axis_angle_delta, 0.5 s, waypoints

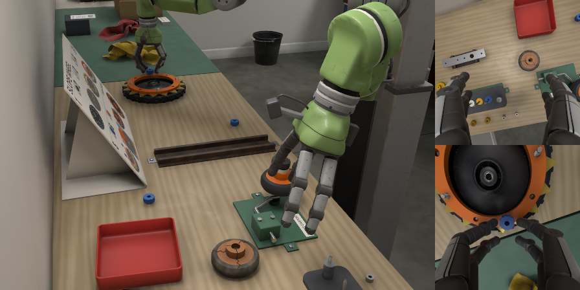R 453 -540 875, 0 0 -100, 94 -34 -1, 31, tips 18 -23 147, 18 23 146, -18 22 146, -18 -22 146. L 399 527 1030, 32 -1 -95, -26 -96 -8, 126, tips 18 74 147, 18 -74 147, -18 -74 147, -18 74 147. Base. Camera 677 1061 1438, -25 -84 -48, -96 28 1

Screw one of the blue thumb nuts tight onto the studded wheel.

right position: 1.7 0.1 0.0; rotation: 0.00 0.00 1.00 58.5; gripper: 3.1; thumb: 0.0 0.0 0.0; index: 0.0 0.0 0.0; middle: 0.0 0.1 0.1; ring: 0.0 -0.1 0.0
left position: 0.0 0.0 -0.1
base: 0.0 0.0 0.0
